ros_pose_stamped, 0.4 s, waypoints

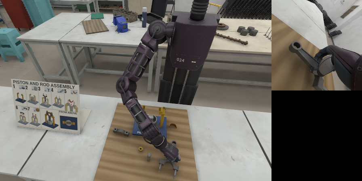R 447 19 52, 8 9 -99, 9 99 10, 25, tips 13 21 105, 19 58 105, 5 59 105, -8 34 48, -18 34 44. Base. Camera 792 -52 789, -70 -22 -68, -30 95 0
pose: {position: {x: 0.4471, y: 0.0186, z: 0.0518}, orientation: {x: 0.045, y: 0.997, z: 0.047, w: 0.036}}
gripper: {position: 0.0249}
thumb: {thumb_x: 0.0127, thumb_y: 0.0207, thumb_z: 0.1046}
index: {index_x: 0.0192, index_y: 0.0576, index_z: 0.1051}
middle: {middle_x: 0.0052, middle_y: 0.0589, middle_z: 0.1053}
ring: {ring_x: -0.0081, ring_y: 0.0344, ring_z: 0.0477}
little: {little_x: -0.0180, little_y: 0.0338, little_z: 0.0437}
base: {forward: 0.0000, left: 0.0000, turn_left: 0.000}

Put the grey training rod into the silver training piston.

pose: {position: {x: 0.4475, y: -0.0398, z: 0.1562}, orientation: {x: -0.051, y: 0.967, z: 0.059, w: 0.244}}
gripper: {position: 0.0102}
thumb: {thumb_x: 0.0148, thumb_y: 0.0476, thumb_z: 0.0946}
index: {index_x: 0.0180, index_y: 0.0452, index_z: 0.1013}
middle: {middle_x: 0.0047, middle_y: 0.0456, middle_z: 0.1003}
ring: {ring_x: -0.0081, ring_y: 0.0345, ring_z: 0.0474}
little: {little_x: -0.0177, little_y: 0.0338, little_z: 0.0437}
